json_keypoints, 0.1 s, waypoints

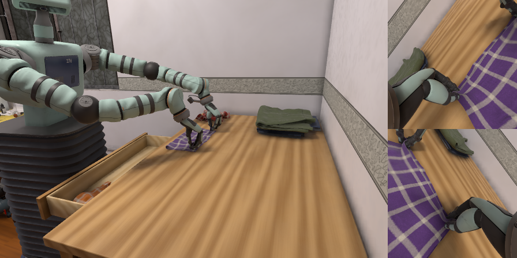R 632 -9 799, -17 -2 -99, 98 10 -17, 0, tips 12 35 105, 19 46 106, 3 45 106. L 678 216 800, -16 5 -99, -94 31 17, 0, tips 12 -36 104, 19 -44 105, 3 -44 105. Base. Camera 843 -876 1160, -22 93 -31, 98 21 -4
{"right": {"points": [652.6, -7.4, 916.9, 622.5, -10.4, 800.4, 642.1, -8.4, 797.0], "thumb": [12.2, 35.3, 104.7], "index": [18.5, 46.0, 106.4], "middle": [3.0, 44.7, 105.5]}, "left": {"points": [696.9, 210.2, 918.2, 668.4, 219.3, 801.6, 687.1, 213.2, 798.2], "thumb": [11.7, -35.8, 104.0], "index": [18.6, -44.3, 105.2], "middle": [3.4, -44.0, 105.0]}, "base": [0.0, 0.0, 0.000]}

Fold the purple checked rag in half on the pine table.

{"right": {"points": [654.4, -7.9, 916.4, 625.3, -10.9, 799.3, 650.3, -8.4, 795.8], "thumb": [13.2, 27.7, 104.2], "index": [17.0, 50.3, 105.3], "middle": [4.0, 49.8, 105.4]}, "left": {"points": [698.9, 209.7, 918.6, 670.1, 218.7, 801.6, 696.1, 210.2, 797.8], "thumb": [12.7, -26.6, 104.0], "index": [16.7, -51.7, 104.7], "middle": [3.9, -51.7, 104.9]}, "base": [1.0, -0.6, 0.000]}
